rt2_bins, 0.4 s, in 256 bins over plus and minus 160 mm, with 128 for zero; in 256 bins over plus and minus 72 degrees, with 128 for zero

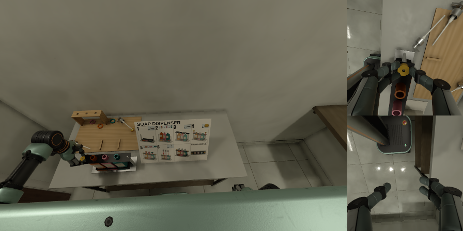R 128 -302 958, 0 0 -100, 100 0 0, 59, tips 0 -39 145, 12 38 146, -12 38 146. L 361 473 966, 0 0 -100, 99 11 0, 17, tips 0 17 144, 12 -18 147, -12 -17 146. Base. Camera 121 -2 1685, 56 -3 -83, -5 -100 0

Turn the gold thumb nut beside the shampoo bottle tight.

0 128 128 128 128 128 128 133 128 128 128 128 128 128 128 128 128 128 128 128 128 128 128 201 128 135 129 128 121 129 128 122 129 128 128 128
